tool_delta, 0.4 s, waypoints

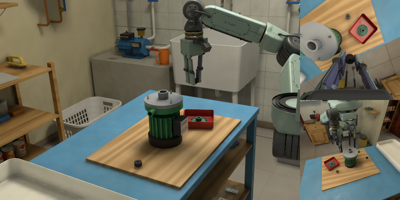R 137 432 1294, 0 100 -1, 87 1 49, 24. Base. Camera 676, -2 37 93, 100 6 0

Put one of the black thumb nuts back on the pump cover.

R553435511499501481494 B500500500
